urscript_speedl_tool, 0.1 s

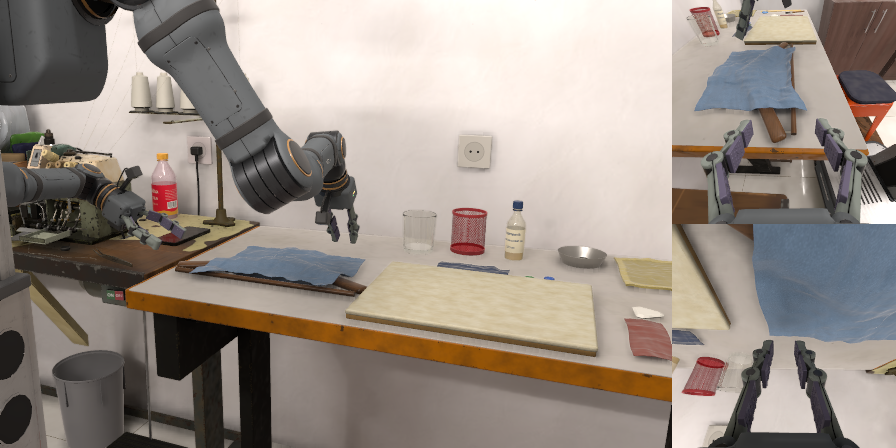R 21 329 1255, 17 85 50, -95 0 32, 28. L -354 339 1244, 84 47 -28, -31 0 -95, 82. Camera 408, 0 24 97, 100 -1 0

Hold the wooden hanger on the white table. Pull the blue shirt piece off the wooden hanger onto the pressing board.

speedl(in_tool([0.002, 0.000, 0.005, 0.00, 0.00, 0.00]), a=5) # right
rq_move(187) # right
speedl(in_tool([-0.006, -0.001, 0.003, 0.00, 0.00, 0.00]), a=5) # left
rq_move(58) # left
